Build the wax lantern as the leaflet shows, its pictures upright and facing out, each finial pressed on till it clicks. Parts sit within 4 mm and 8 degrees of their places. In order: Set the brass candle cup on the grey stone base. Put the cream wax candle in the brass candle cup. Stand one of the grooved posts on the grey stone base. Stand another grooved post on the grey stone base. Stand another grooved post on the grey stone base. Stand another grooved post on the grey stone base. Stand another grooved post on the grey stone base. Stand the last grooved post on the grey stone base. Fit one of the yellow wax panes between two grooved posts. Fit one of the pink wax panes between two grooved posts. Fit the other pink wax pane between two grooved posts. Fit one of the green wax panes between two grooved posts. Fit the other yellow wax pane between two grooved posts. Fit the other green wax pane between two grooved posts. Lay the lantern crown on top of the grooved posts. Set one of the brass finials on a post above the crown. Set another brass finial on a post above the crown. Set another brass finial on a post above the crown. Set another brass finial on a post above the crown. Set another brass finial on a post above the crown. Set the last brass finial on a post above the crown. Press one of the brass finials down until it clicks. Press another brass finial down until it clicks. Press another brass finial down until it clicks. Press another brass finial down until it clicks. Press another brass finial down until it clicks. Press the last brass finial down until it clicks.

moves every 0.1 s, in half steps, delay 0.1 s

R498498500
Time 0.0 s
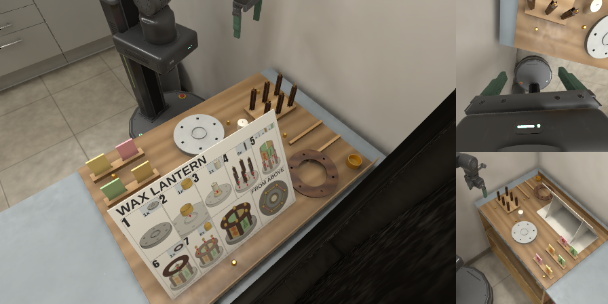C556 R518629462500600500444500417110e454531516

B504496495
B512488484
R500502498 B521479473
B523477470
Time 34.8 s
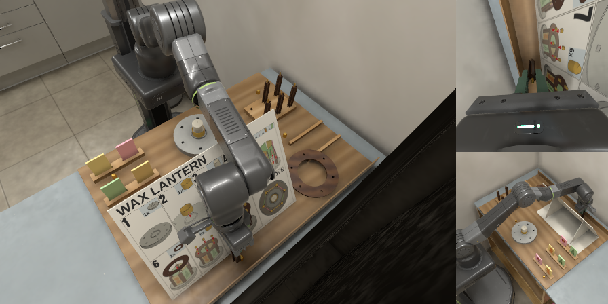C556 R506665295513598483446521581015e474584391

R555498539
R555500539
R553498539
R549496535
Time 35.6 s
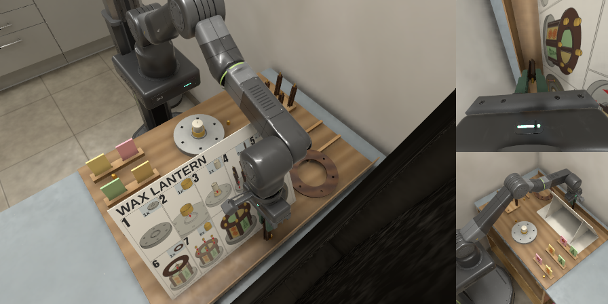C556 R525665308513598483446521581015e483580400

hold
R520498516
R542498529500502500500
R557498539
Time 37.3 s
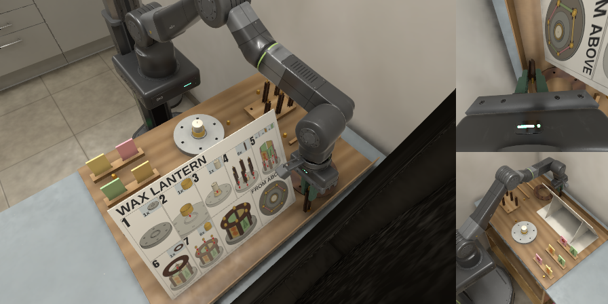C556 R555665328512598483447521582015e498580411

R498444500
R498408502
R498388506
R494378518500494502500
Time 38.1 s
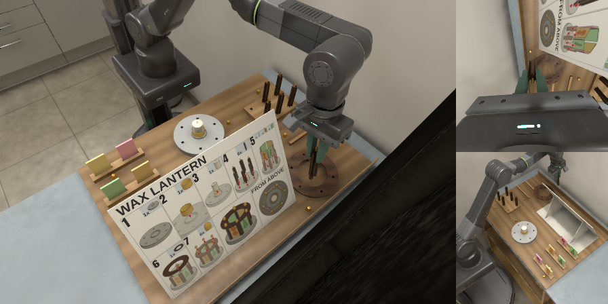C556 R550631339512598485435519574015e491564421

R450510623500454510500
R446520621500452510500
R440522617500450510500
R426522607502448512500
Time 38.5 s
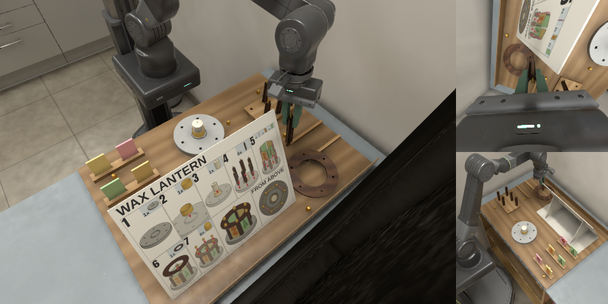C556 R539633365510599488412514546015e479546438

R409522595502444512500
R393522574502442510500
R381522554504444510500
R374522532504446510500
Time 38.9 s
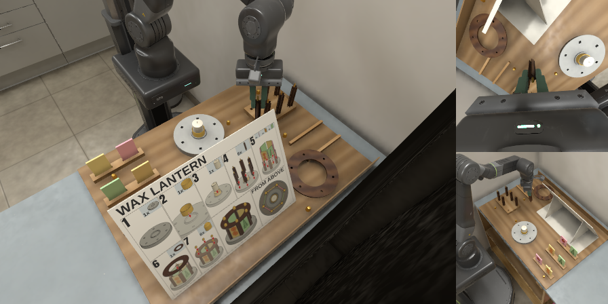C556 R519638383507599492400507506015e466536450

R370520512504448508500
R368518498504450508500
R368518490502452506500
R368518486502454506500
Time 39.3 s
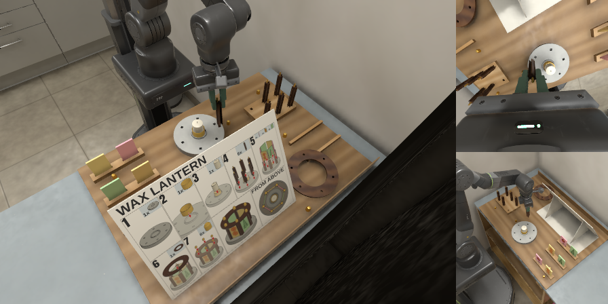C556 R491643386504600497405502468015e454532454

R374522486504456506500
R402542487502464506500
R434560491502476504500
R468554496500488502500
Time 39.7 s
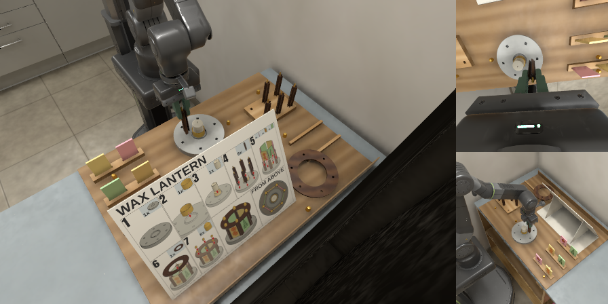C556 R468650383501600499419501441015e447531452

R490536498
R500516500
hold
R500498502
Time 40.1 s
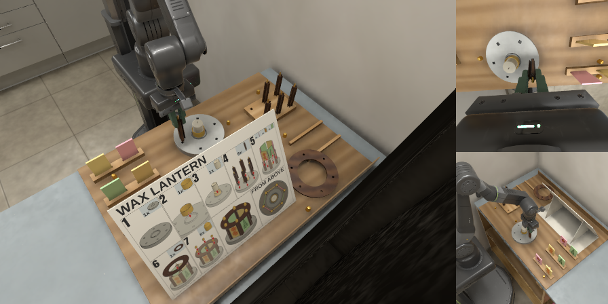C556 R465657383501600499421500439015e449533447

hold
hold
R500506500502500502500
R500512498
R500514500
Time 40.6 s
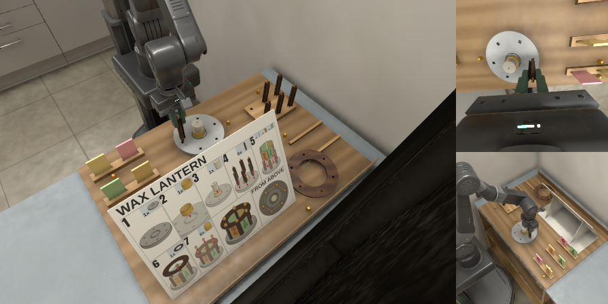C556 R465658383500600500421500439015e450534445

R500514502
R500514502
R500514502
R498512502
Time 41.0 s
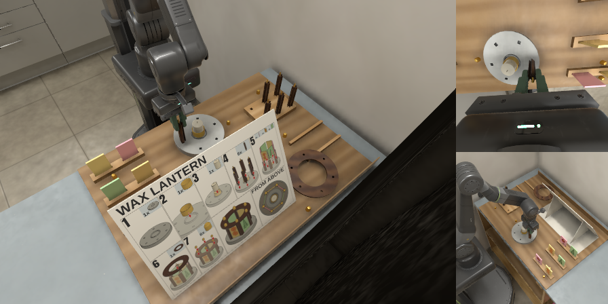C556 R465661383500600500421500439015e451534444

R500512500
hold
hold
R500502502500500500515
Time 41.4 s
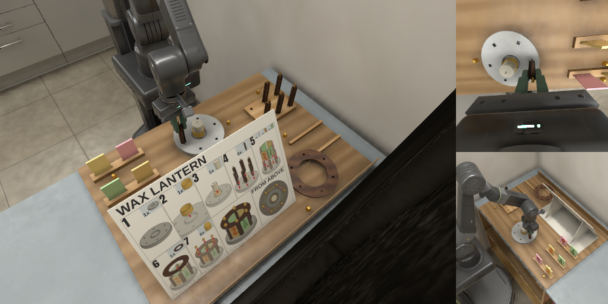C556 R465663382500600500421500439015e452535442

hold
hold
hold
R500494500
R498460500
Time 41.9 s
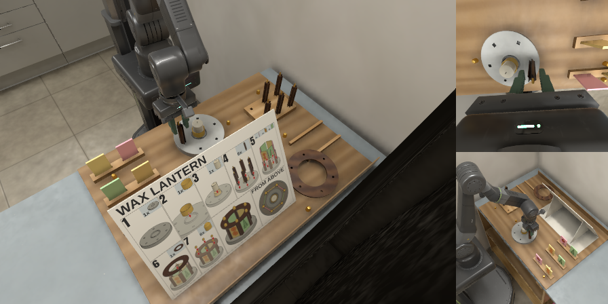C556 R465663383500600500421500439030e452535442

R504428504500504500500
R536430517500524500500
R574452527500548500503
R601476535500566500500
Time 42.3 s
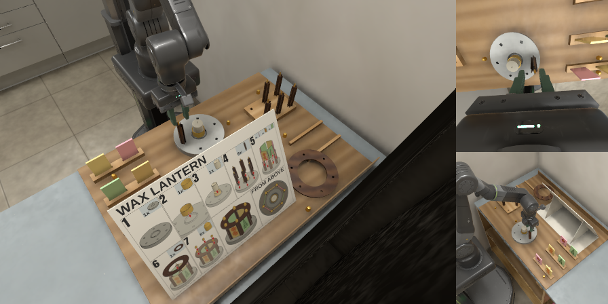C556 R468652384500600500416500445030e449532450

R611488538500572500500
R615494540500576500500
R615496540500576498500
R615496540500576498500
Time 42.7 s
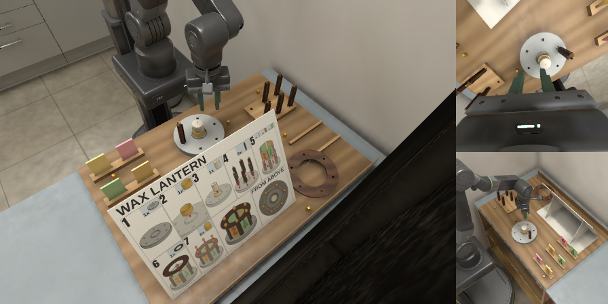C556 R491648391499600500400499494033e455532454

R615496540500576498500
R615496540500576498500
R613496540500576498500
R603500536500568498500
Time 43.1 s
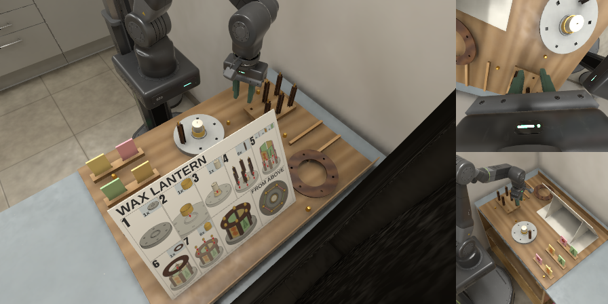C556 R516648400500600500412500548033e465535455

R586506529502556498500
R548516517502534498500
R514524506
R498516500500502498500
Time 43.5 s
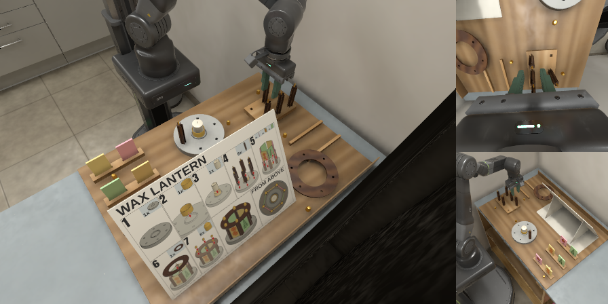C556 R534649406500600500438500579033e475538455

R496506500
hold
hold
hold
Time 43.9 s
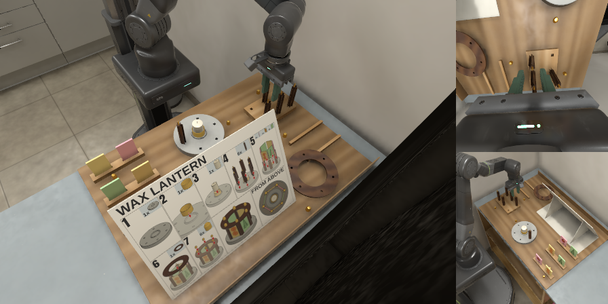C556 R534651406500600500439500579033e476539455

hold
hold
R496498500
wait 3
R500522500
R500544500
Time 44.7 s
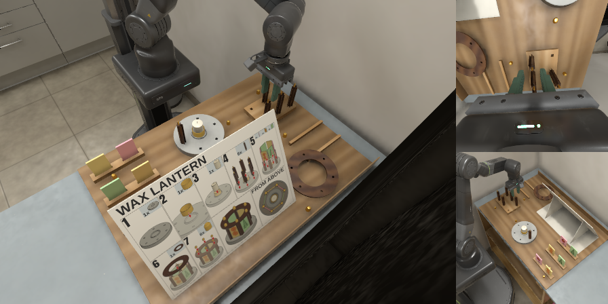C556 R534652406501600500439500579033e476539455

R500554500498500502500
R498550500
R498536502500500500500
R498518502
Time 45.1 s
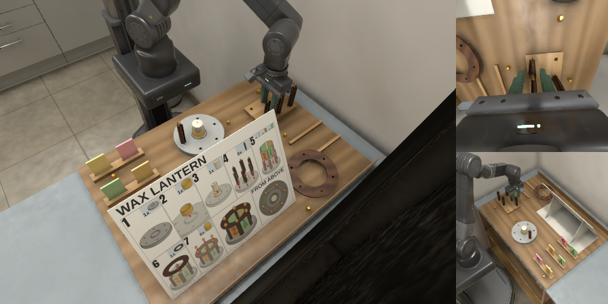C556 R534663406499600500439500579033e482542452

R498504500
hold
R498498500500500498475
hold
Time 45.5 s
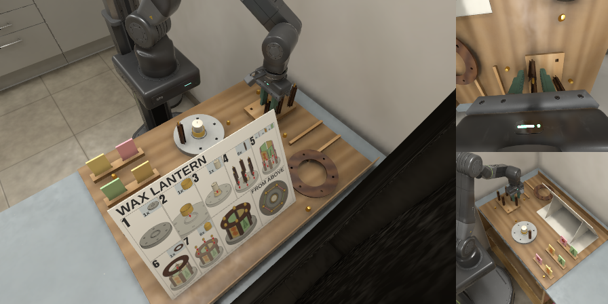C556 R534665406500600500439500579033e483543451

R498498502500500500500
hold
hold
hold
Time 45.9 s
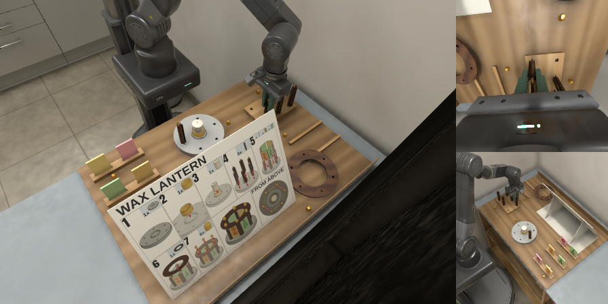C556 R534665406500600500439500579015e483543451

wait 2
R498474500
R490452502500498500500
R452454511500492500500
R410474521500484500500
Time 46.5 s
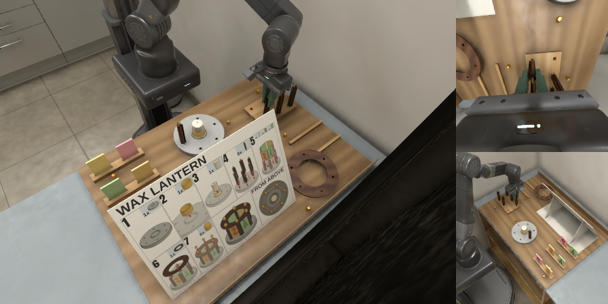C556 R533658406500600500438500579015e480541453

R386486526500478500500
R380492524500476500500
R378494514500474500500
R376492502500474502500
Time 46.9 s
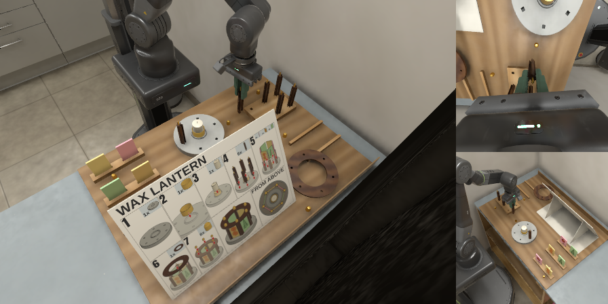C556 R509656411501600500426501567015e464534458

R378492488500474502500
R382494474500476502500
R385494460500476502500
R389494452500476502500
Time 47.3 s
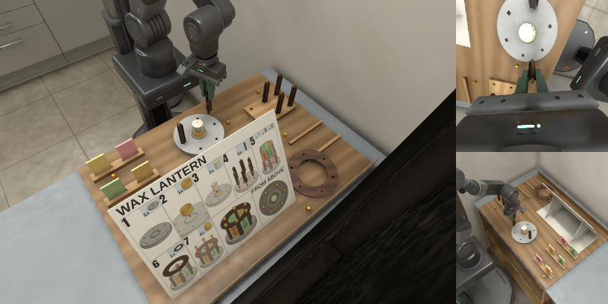C556 R483654407501600500415500552015e450530462

R401498453500478502500
R417504461500482502500
R452514477
R484520490498496502500
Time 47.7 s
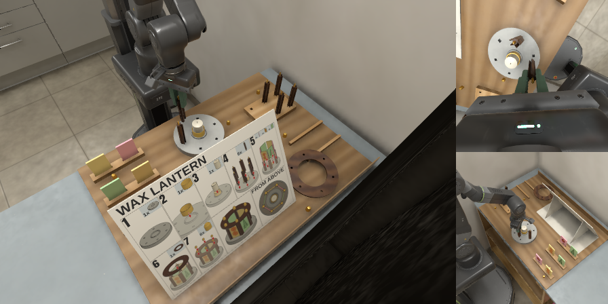C556 R464655399500600501408500539015e444529460

R500514498
R502504502500500500500
R500500500
hold
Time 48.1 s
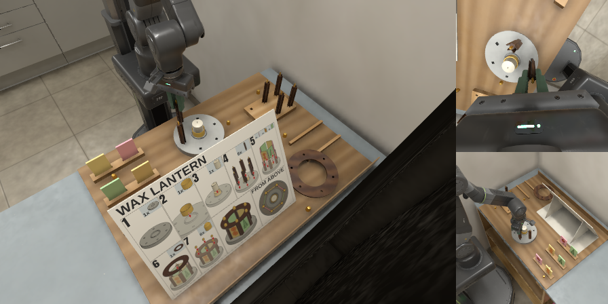C556 R463657398500600500408500538015e445530458

hold
hold
R502500502
hold
R502500500
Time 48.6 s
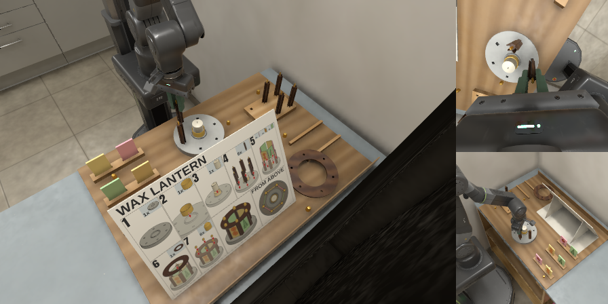C556 R463657398500600500408500538015e445530458

hold
hold
hold
R500506502498500500500
R500512504
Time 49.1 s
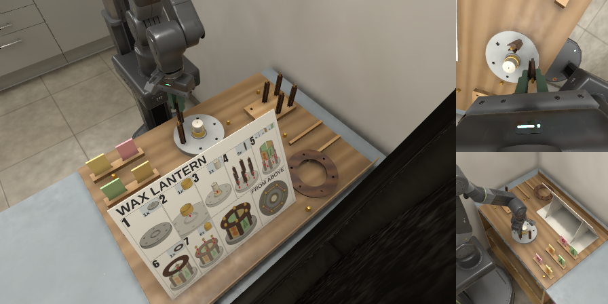C556 R463657398500600500408500538015e445530457

R500514504498500500500
R500514502
R498514500
R498514500
